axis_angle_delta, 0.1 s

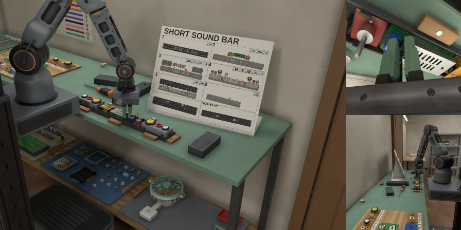R 267 -280 45, 0 -1 -100, -64 76 0, 8. Base. Camera -634 -1152 695, 72 52 -46, 60 -80 4

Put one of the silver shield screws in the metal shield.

position: -0.2 0.6 0.0; rotation: 0.00 0.00 -1.00 30.0; gripper: 0.6
base: 0.0 0.0 0.0
